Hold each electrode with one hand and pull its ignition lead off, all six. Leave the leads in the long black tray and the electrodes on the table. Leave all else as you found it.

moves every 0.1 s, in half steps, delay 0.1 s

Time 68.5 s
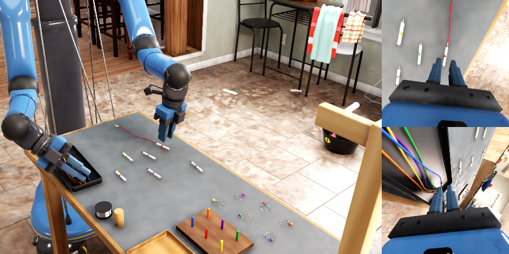C529 R432675491580559488558430543012e362646575 L484672543484598513562500579022e462619609

hold
hold
hold
hold
hold
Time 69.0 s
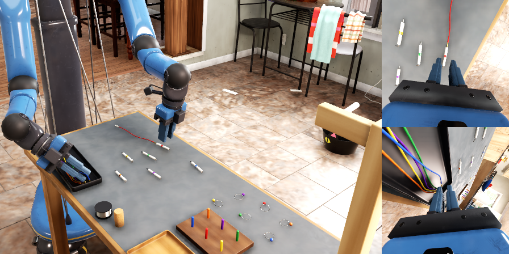C529 R432675491580559488558430543012e362646575 L484672543484598513562500579022e462619609

hold
hold
hold
hold
hold
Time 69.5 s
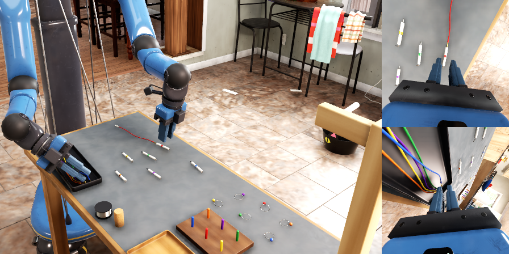C529 R432675491580559488558430543012e362646575 L484672543484598513562500579022e462619609

hold
hold
hold
hold
hold
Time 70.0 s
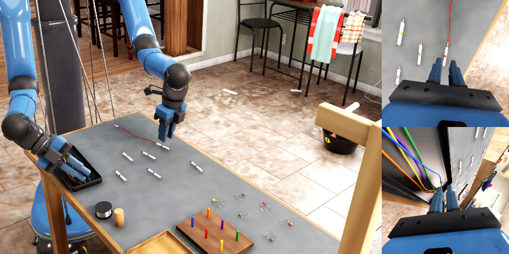C529 R432675491580559488558430543012e362646575 L484672543484598513562500579022e462619609

hold
hold
hold
hold
hold
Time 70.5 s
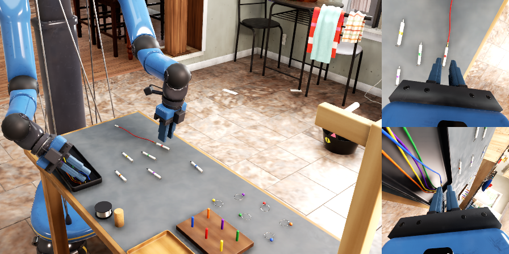C529 R432675491580559488558430543012e362646575 L484672543484598513562500579022e462619609

hold
hold
R500484500
R501468502498500499508
R512450516495500503500
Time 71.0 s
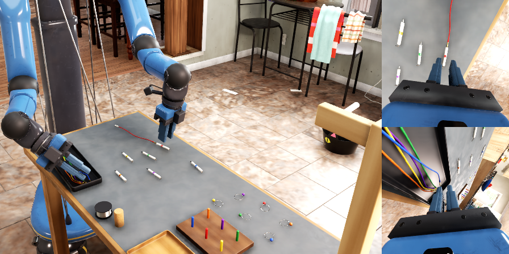C529 R432672491580559487558431543012e362646575 L484672543484598513562500579022e462619609

R524442533492500506500
R539462554485498510500
R553492572480496513500
R558506578477494515500
R558508578477494517500
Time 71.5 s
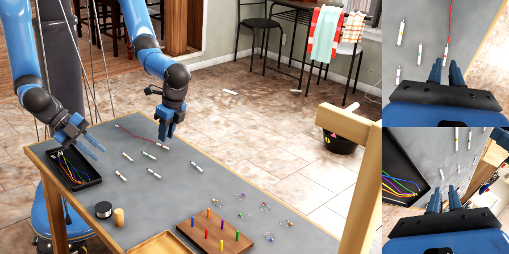C529 R444665507574564480563445554020e362649586 L484672543484598513562500579022e462619609

R558510578477494517500
R558510578475492516500
R558508578474490518500
R558508578474490518500
R557508580476490519500
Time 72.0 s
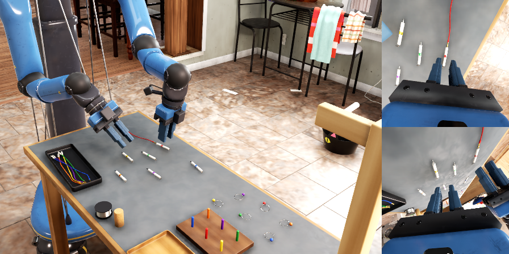C529 R461668531563570467566474571020e362650595 L484672543484598513562500579022e462619609

R558508578476490519500
R557508575476490520500
R552508570478490519500
R538506552486492513500
R525504531492496508500
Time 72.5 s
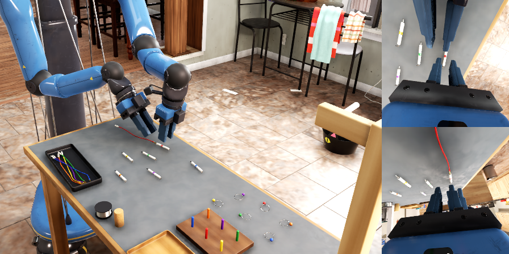C529 R474670548555573459562497578020e369649597 L484672543484598513562500579022e462619609

R512500516497498505500
hold
hold
hold
R498508499 L500506500
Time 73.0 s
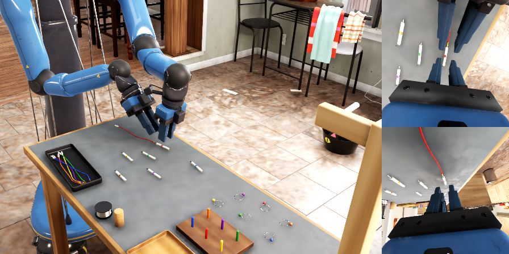C529 R475670549553573458562500579020e370649597 L484672543484598513562500579022e462619609

R498518499 L500516500
R498528499 L500528500
R498534499 L500536500
R498532499 L498532499
R500520500 L498520499
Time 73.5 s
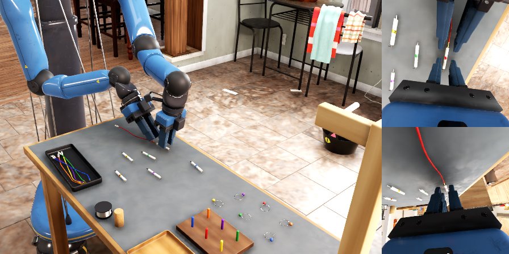C529 R475678549553573458562500579020e368649598 L484680543483598513562500579022e462619609

R499508502 L500508500
R499502502
hold
R500500500500500500480 L499500502500500500478
hold
hold
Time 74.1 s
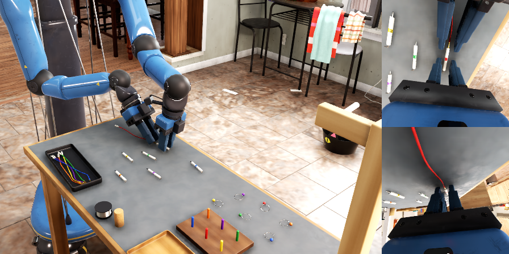C529 R475679549554573458562500579020e368649598 L484681543484598513562500579022e462619609

hold
hold
hold
hold
R498498501
R493498502
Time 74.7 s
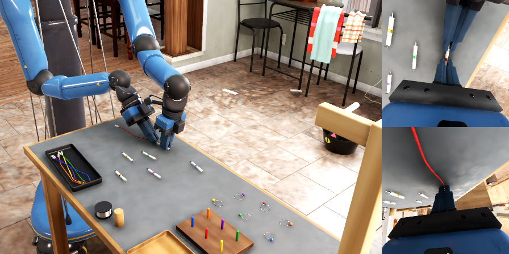C529 R475679549554573458562500579003e368649598 L483681543483598513562500579006e462619609

R490498508
R484498512
R477498517
R474498520
R476498519
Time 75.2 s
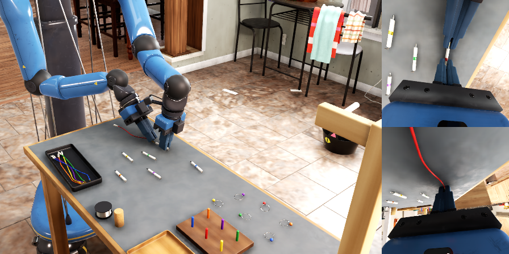C529 R471679552554573458562500579003e364650599 L483681543483598513562500579006e462619609

R484498512
R492498506
hold
hold
hold
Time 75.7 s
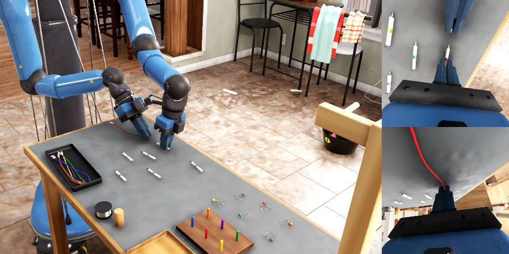C529 R469678554554573458562500579003e361650600 L484681543483598513562500579006e462619609

L500498500500500500516
hold
hold
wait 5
R499498502
R499484502503500497500
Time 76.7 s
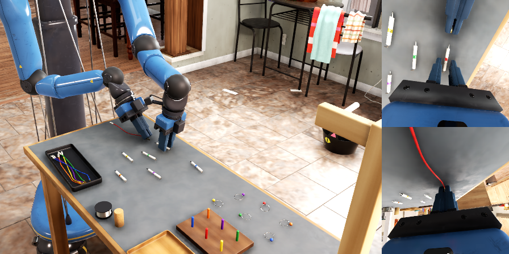C529 R469678554554573458562500579003e361650600 L484681543484598513562500579022e462619609

R498464501506500493500
R498434499511500490500
R498410499516500488500 L498496499
R497398503518500486500 L500482500
R495396505518500486500 L503462497
